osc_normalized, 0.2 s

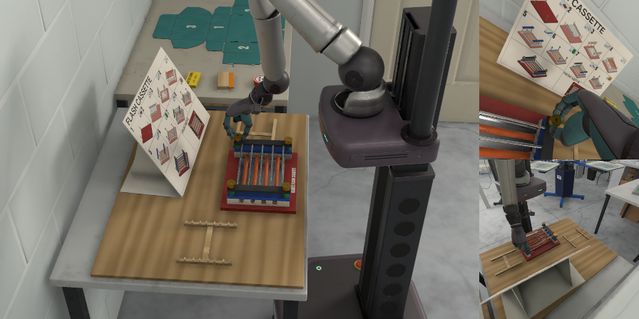R 361 -219 106, 0 1 -100, 91 -42 0, 18, tips 16 30 124, 24 63 125, 6 61 125, -10 43 56, -22 42 51. Base. Camera 482 1424 1345, -6 -77 -63, -100 9 -1

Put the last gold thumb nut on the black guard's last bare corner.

[-0.001, 0.000, -0.005, 0.000, 0.000, 0.000, 0.95, 0.000, 0.000, 0.000, 0.000, 0.000, 0.000, 0.000, 0.000, 0.000, 0.000, 0.000, 0.000, 0.000, 0.000, 0.000, 0.000, 0.000, 0.000]
